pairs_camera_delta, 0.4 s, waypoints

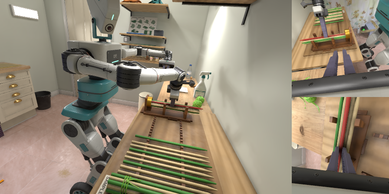R 174 45 900, 4 62 78, -21 77 -60, 11. L 145 -165 1100, -23 82 -53, -97 -16 18, 16. Base. Camera 467, 8 -92 -38

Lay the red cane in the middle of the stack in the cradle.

R: position x=-20 y=-3 z=+4 rotation rx=-0.1 ry=-0.1 rz=+0.1 grip=-3 | L: position x=+0 y=+0 z=+0 | base forward=+0 left=+0 turn_left=+0.0
